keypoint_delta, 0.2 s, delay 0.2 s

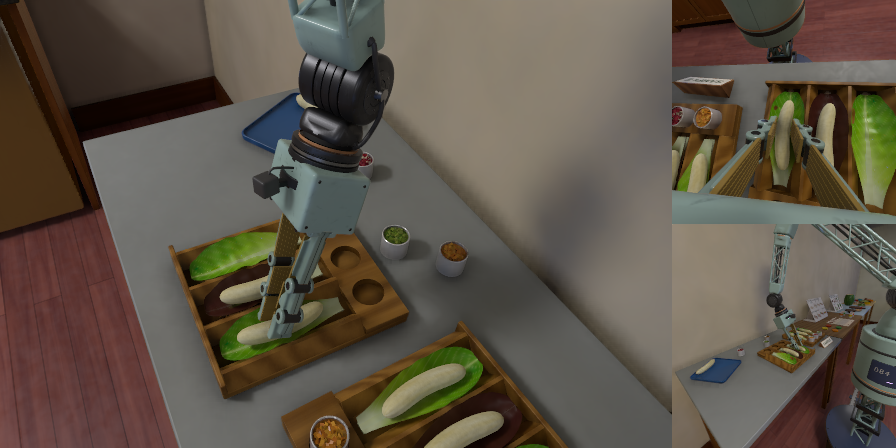R -60 629 415, -25 89 -37, -43 24 87, 28. Base. Camera 689, 3 73 69, 100 -4 0

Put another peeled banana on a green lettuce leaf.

R500500500502499496498501504 B500500500
